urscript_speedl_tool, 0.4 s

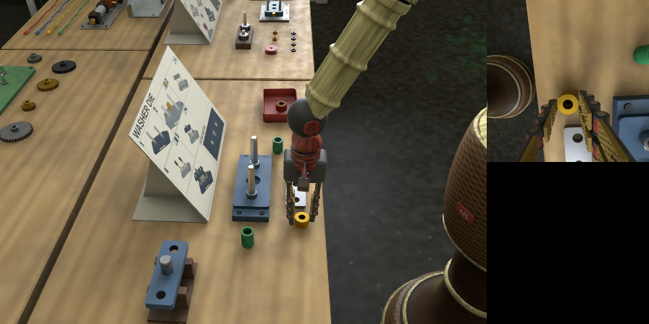R 112 840 812, 1 100 0, -100 1 9, 34. Camera 874, -2 64 77, 100 3 0

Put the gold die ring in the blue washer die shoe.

speedl(in_tool([-0.009, 0.002, -0.100, 0.01, 0.03, -0.01]), a=5)
rq_move(208)
